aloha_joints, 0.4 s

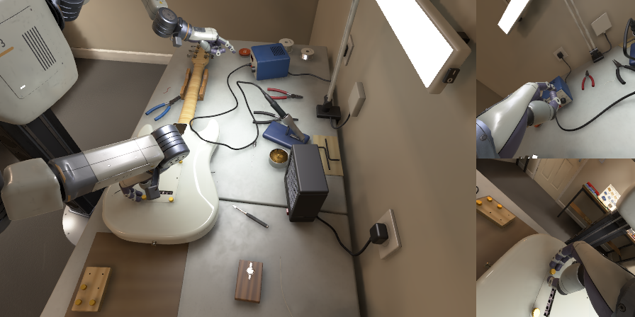R joints 91 25 -113 90 118 -94 -137, 438 -137 82, 0 1 -100, -96 -27 0, 17, tips 15 31 125, 24 63 125, 6 63 126, -10 40 66, -22 39 59. L joints 46 99 -77 135 5 -63 105, 430 464 137, 32 20 -93, -79 -48 -37, 0, tips 33 -78 94, 29 -110 121, 5 -40 64, -10 -37 59, -22 -37 54. Torso joints 638. Base. Camera 791 -405 716, -19 58 -79, 95 31 0
[0.799, 1.720, -1.340, 2.359, 0.089, -1.108, 1.835, 0.00, 0.033, -0.078, 0.094, 0.029, -0.110, 0.121, 0.005, -0.040, 0.064, -0.010, -0.037, 0.059, -0.022, -0.037, 0.054, 1.594, 0.440, -1.969, 1.563, 2.067, -1.636, -2.388, 0.18, 0.015, 0.031, 0.125, 0.024, 0.063, 0.125, 0.006, 0.063, 0.126, -0.010, 0.040, 0.066, -0.022, 0.039, 0.059, 0.638, 0.000, 0.000, 0.000]

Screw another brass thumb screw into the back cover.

[0.794, 1.714, -1.346, 2.355, 0.076, -1.109, 1.844, 0.00, 0.033, -0.078, 0.095, 0.029, -0.111, 0.121, 0.005, -0.040, 0.064, -0.010, -0.037, 0.059, -0.022, -0.037, 0.054, 1.644, 0.330, -2.042, 1.685, 1.805, -1.727, -2.814, 0.18, 0.014, 0.031, 0.124, 0.024, 0.063, 0.125, 0.006, 0.063, 0.126, -0.010, 0.040, 0.066, -0.022, 0.040, 0.059, 0.642, 0.000, 0.000, 0.000]
